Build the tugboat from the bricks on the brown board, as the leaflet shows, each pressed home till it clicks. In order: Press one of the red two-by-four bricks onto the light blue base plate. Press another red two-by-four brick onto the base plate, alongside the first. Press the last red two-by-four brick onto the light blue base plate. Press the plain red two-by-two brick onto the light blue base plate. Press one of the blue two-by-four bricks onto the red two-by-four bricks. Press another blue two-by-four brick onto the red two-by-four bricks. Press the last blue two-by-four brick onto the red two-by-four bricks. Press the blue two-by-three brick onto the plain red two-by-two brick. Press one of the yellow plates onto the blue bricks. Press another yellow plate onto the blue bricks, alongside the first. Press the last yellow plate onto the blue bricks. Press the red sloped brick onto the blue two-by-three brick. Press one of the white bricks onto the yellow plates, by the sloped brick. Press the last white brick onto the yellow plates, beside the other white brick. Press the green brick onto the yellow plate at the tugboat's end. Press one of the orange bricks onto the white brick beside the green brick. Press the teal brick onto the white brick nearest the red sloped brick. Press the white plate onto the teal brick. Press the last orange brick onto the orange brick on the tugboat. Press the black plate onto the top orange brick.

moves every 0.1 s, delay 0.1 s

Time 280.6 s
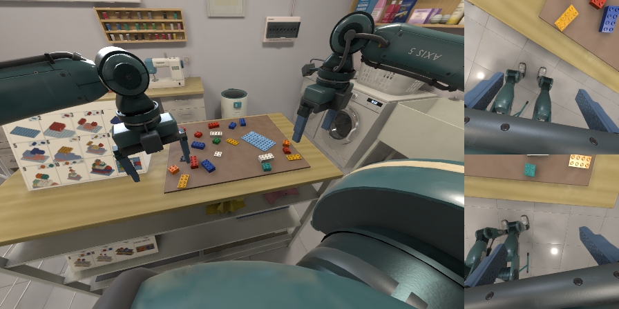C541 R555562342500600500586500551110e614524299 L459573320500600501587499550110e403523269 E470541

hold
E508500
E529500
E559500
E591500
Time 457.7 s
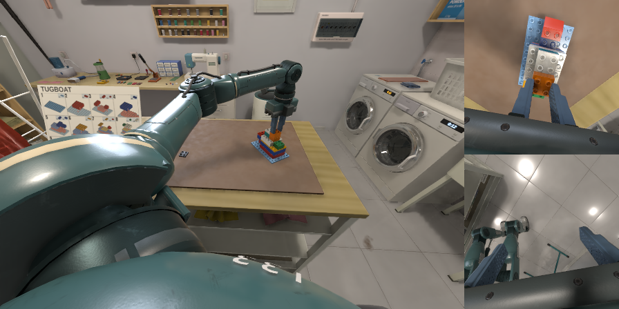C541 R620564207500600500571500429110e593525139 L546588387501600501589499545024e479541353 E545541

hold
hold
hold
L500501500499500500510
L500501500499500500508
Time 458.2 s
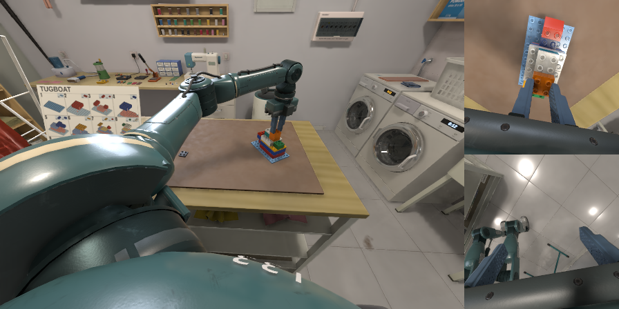C541 R620563206500600500571500429110e593525139 L546588387501600500589499545027e479541353 E545541

hold
L500500500
L499497500
L495488500500502500500
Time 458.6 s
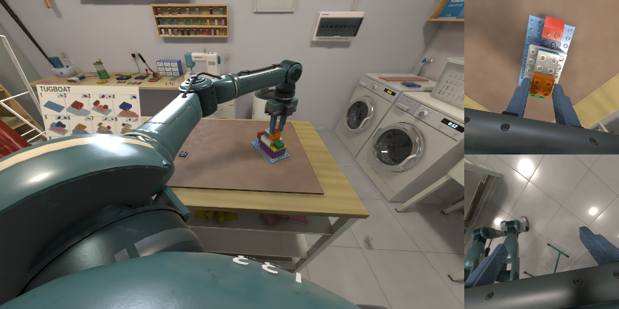C541 R620563206500600500571500429110e593525138 L546588387501600500589500545033e479541353 E545541

L487480500500504500500
L470487499500507500500e468492504
L454500498500510500497
L446508497500511500500
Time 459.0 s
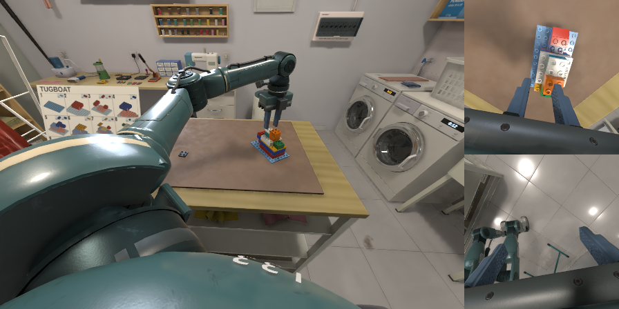C541 R620563206500600500571500429110e593525139 L534584387501600500593499536029e466539355 E545541

L445509497499511500500
L445510497499511501500
L445509497499511501500
L446509497499510500500
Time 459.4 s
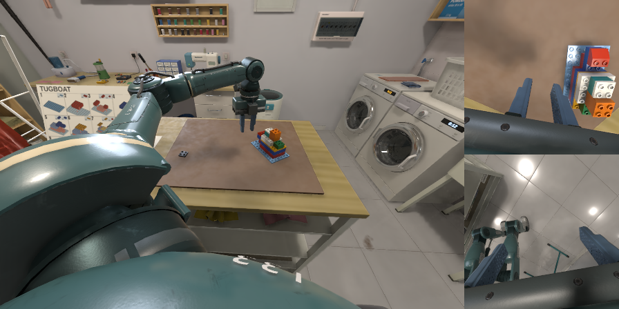C541 R620563206500600500571500429110e593525138 L511587386500600500598500520029e443542352 E545541

L446509497499510500500
L446509498500511500500
L446510498500511500500
L446510497500511500500
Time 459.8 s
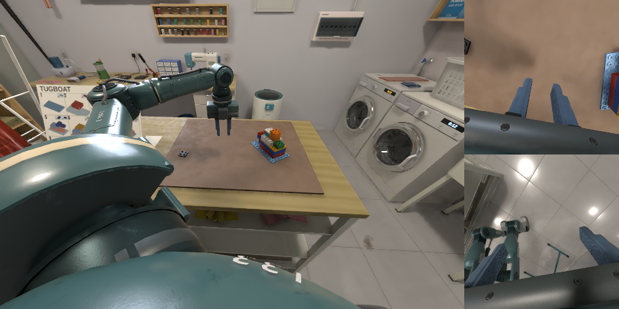C541 R620563206500600500571500429110e593525138 L487592385501600500600499504029e424543344 E545541

L445509497499511501500
L445509498499510501500
L446509498500510500500
L447511497500511500500
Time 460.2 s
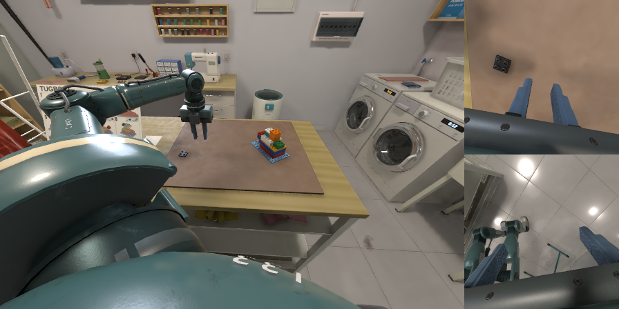C541 R620563206500600500571500429110e593525138 L464596385500600500599500489029e409543333 E545541

L451514497500511500500
L466521498500508500500e485501483
L481524499500506500500e493503493
L493516500
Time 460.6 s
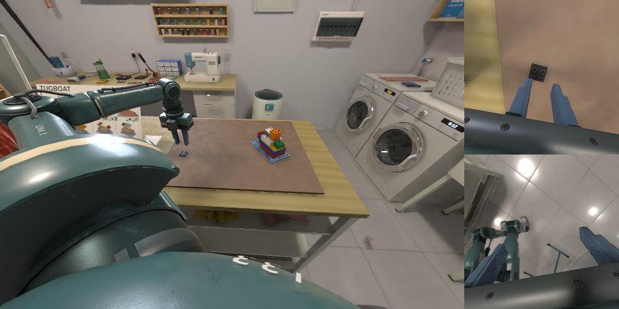C541 R620563206500600500571500429110e593525139 L448603384500600500597500476029e402542325 E545541

hold
hold
hold
hold
L500509500
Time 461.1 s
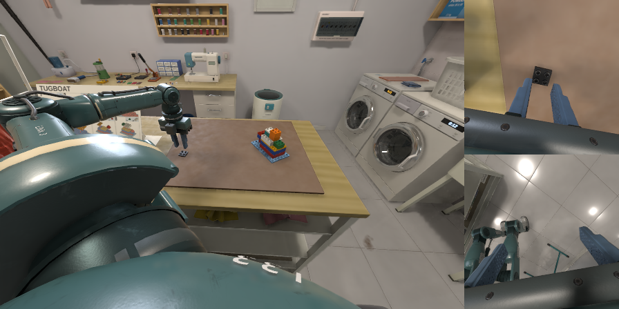C541 R620563206500600500571500429110e593525139 L448605384500600500597500475029e402542325 E545541

L500517500500501500500
L500518500
L500516499
L500511499
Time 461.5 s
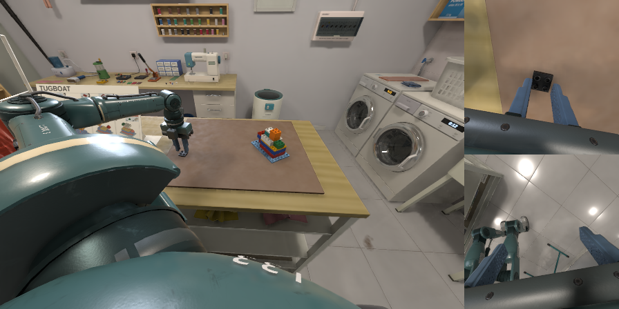C541 R620563206500600500571500429110e593525139 L448612384500600500597500474029e402542326 E545541

L500506500
hold
hold
L500500500500500500470
hold
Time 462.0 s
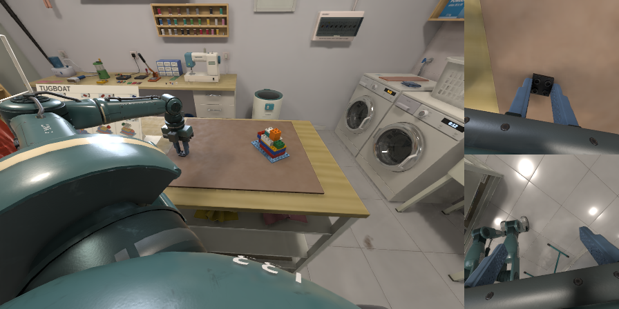C541 R620563206500600500571500429110e593525139 L448613384500600500597500474029e402542326 E545541

hold
hold
hold
hold
L507491500500498500500
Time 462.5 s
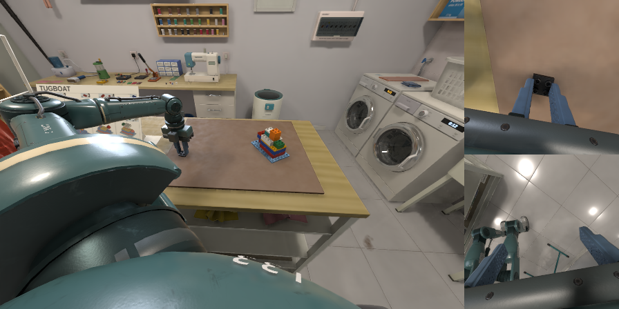C541 R620563206500600500571500429110e593525139 L448613384500600500597500474024e402542326 E545541

L517482501500496500500
L533479502500493501500
L547480503500491501500
L553482503500490500500
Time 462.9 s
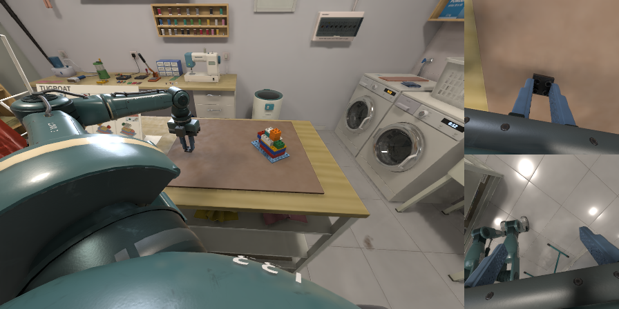C541 R620563206500600500571500429110e593525139 L461605384500600500599500484024e408543332 E545541

L553482503500489500500
L553482503500489500500e532499527
L553482503500489500500e535497526
L553483503500489500500e537497524
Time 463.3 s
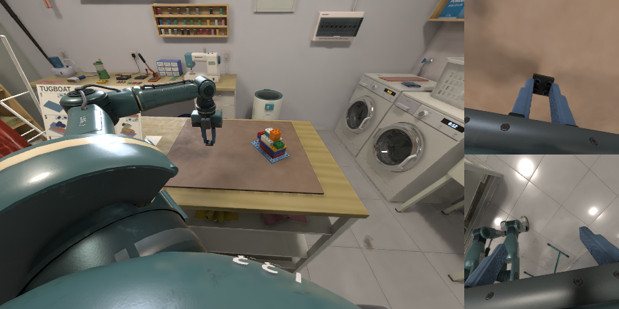C541 R620564206500600500571500429110e593525138 L484598385500600500600500500024e422544343 E545541

L553483502501489500500e540497522
Re499499500 L553482502501489500500e542494519
L553482503500489500500
L553481503500489499500
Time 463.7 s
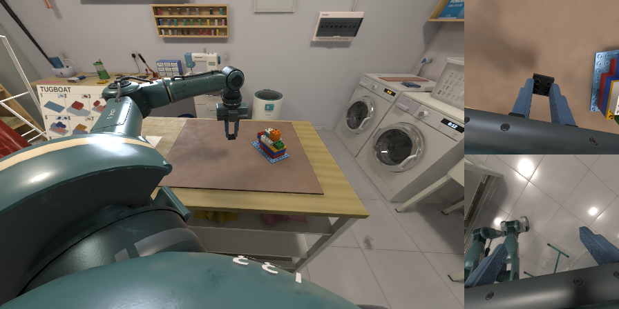C541 R620563206500600500571500429110e593525138 L507590386500600500599501517024e440541351 E545541

L553482503501490500500
L552482503501490500500
L553482503501489500500
L553483503500489499500
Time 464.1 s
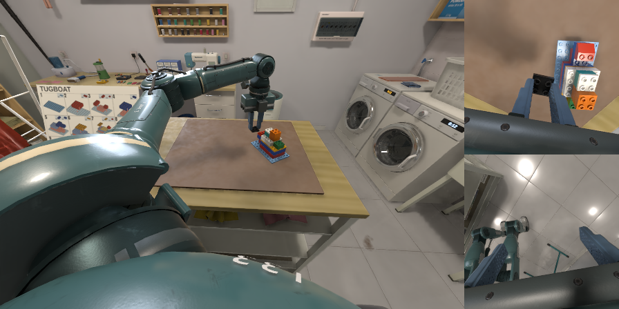C541 R620563206500600500571500429110e593525138 L530582387500600500595500532024e463538354 E545541

L550487503500490499500
L537501502501492500500
L522515501501494500500e521501496
L508515501e507503499
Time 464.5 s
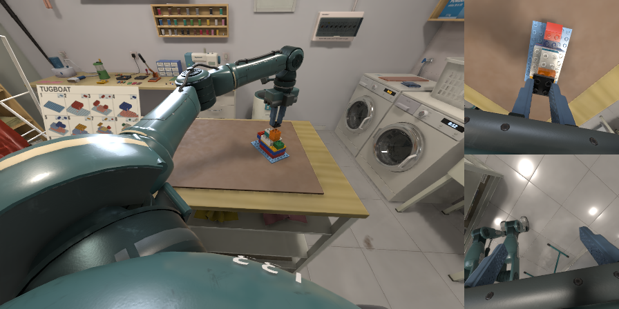C541 R620563207500600500571500429110e592525139 L546582387500600500590500544024e480537353 E545541

hold
L500501500500500500500
hold
hold
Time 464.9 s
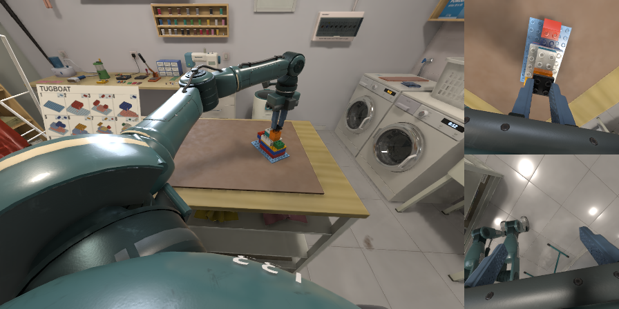C541 R620563206500600500571500429110e593525139 L547583387500600500589500545024e480537352 E545541

L499503500500500499500
L499505499
L499506500
L500506500
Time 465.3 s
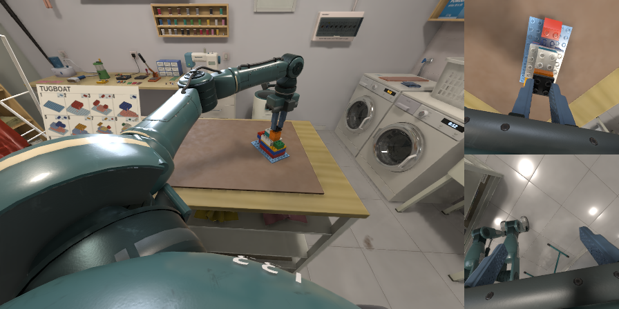C541 R620563206500600500571500429110e593525138 L546585387501600500590499545024e479538353 E545541

hold
L500502500
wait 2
L500507500
L500511500
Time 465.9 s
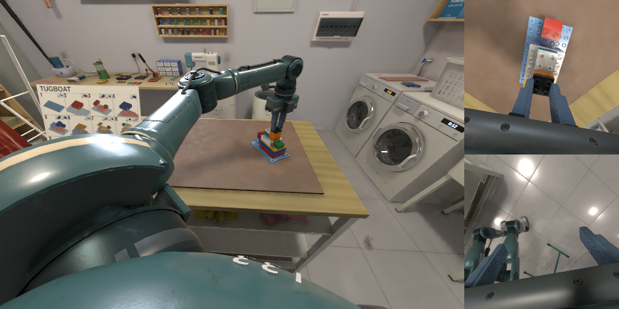C541 R620563207500600500571500429110e593525139 L546586387501600500589499545024e479539353 E545541

L500515500
L500517500
hold
hold
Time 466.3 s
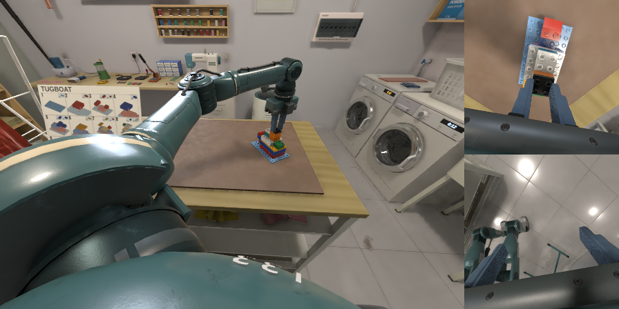C541 R620563207500600500571500429110e593525139 L547587388502600501589498545025e479540354 E545541

L500509500
L500502500
L500501500
hold
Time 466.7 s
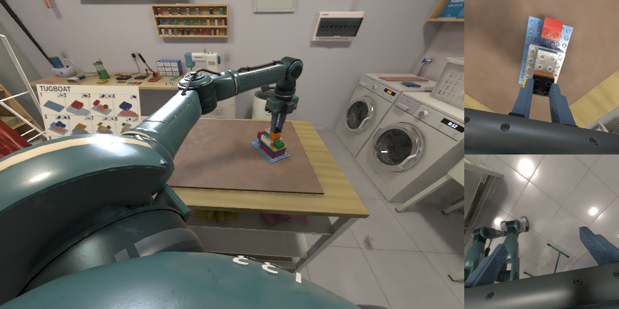C541 R620563207500600500571500429110e593525138 L546586387501600500589499545024e479539353 E545541

hold
L500500500500500500510
L500500500500500500508
hold
hold
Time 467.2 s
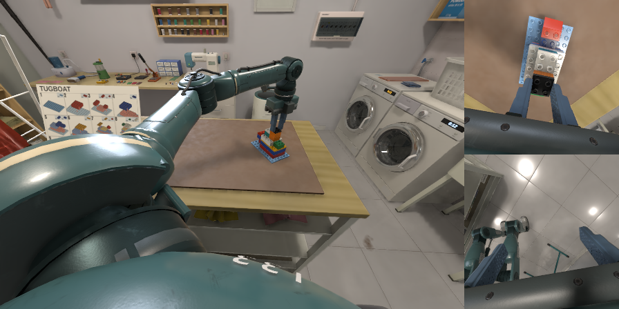C541 R620563206500600500571500429110e593525138 L546587387501600500589499545032e479539353 E545541

L500494500
L500484500
L498472497
L494464491
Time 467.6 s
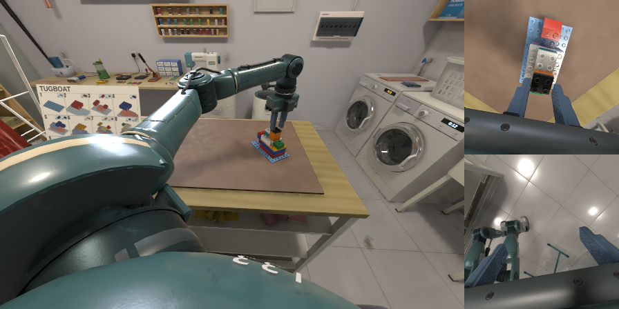C541 R620563206500600500571500429110e593525138 L546582387501600500589499545032e479537353 E545541

L487464483500500500540e481482501
L481472474499500500540
L479481472499500500540
L482488476500500500534
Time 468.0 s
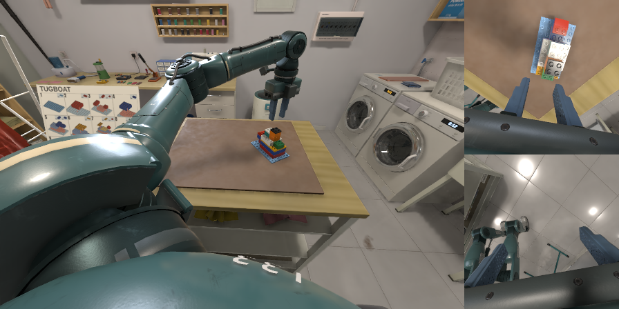C541 R620563206500600500571500429110e593525139 L540569379501600500589499545046e469532354 E545541

L489493484
L495497493
hold
hold
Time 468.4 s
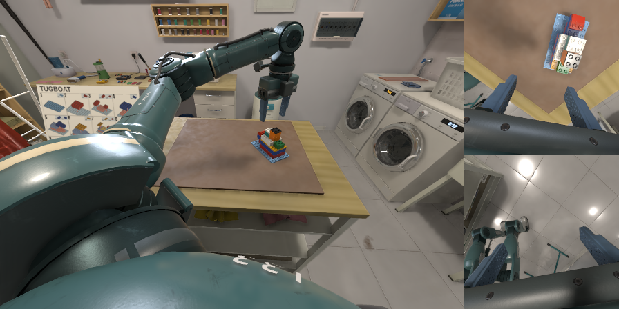C541 R620563206500600500571500429110e593525138 L536566373501600500589499545075e465532354 E545541

hold
hold
hold
hold
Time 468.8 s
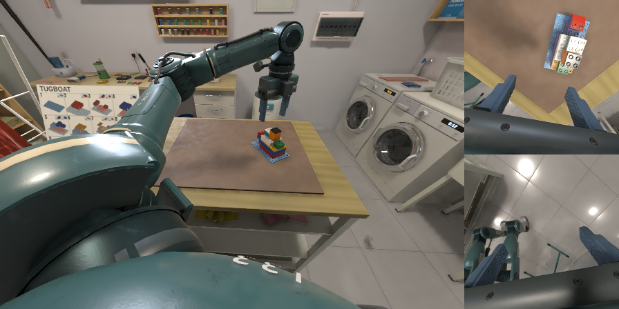C541 R620563206500600500571500429110e593525138 L536566373501600500589499545075e465532354 E545541

hold
hold
hold
hold
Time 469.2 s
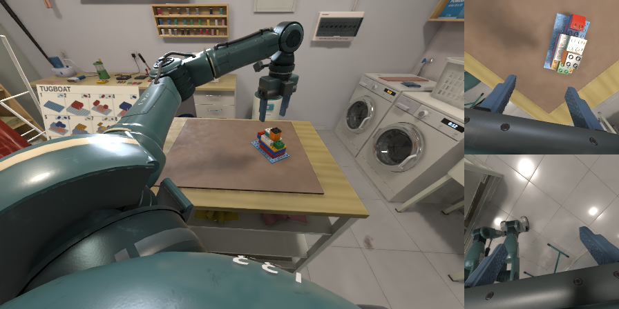C541 R620563206500600500571500429110e593525138 L536566373501600500589499545075e465532354 E545541

done
